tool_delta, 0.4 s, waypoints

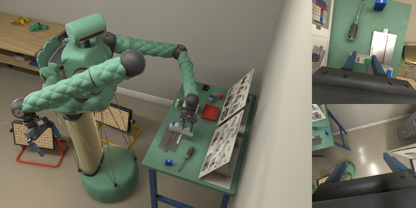R -508 1014 805, 38 90 -22, -39 -6 -92, 110. L 166 1409 1227, -14 94 -31, -90 1 43, 44. Base. Camera 1534, -2 69 72, 100 3 0

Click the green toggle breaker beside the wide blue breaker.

R500500500500500500500 L489583507501501494490 B500500500
